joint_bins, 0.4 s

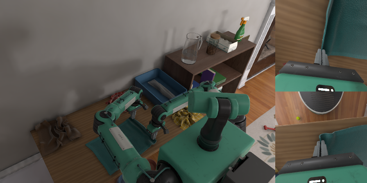R joints 69 40 -90 125 69 -84 83, 426 -111 29, 1 8 -100, -4 100 8, 3. L joints 85 -5 -104 61 91 -79 -112, 634 -109 33, 0 6 -100, -3 100 6, 2. Torso joints 654. Base. Camera -157 535 1158, 57 -49 -66, -62 -78 4

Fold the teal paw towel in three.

137 113 134 127 141 112 141 11 135 145 136 148 130 126 130 0 128 128 128 128
